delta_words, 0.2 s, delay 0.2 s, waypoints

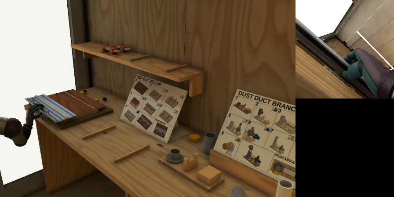R -677 751 1725, 72 -22 66, -27 -96 -3, 16, tips 15 28 124, 20 60 125, 5 58 125, -12 58 120, -27 57 108. Base. Camera 811, 0 37 93, 100 1 0

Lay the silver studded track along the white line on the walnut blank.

R down 1 tipaway 0 open 15t500495501i500509500m500511500r500511501l500514501 B500500500
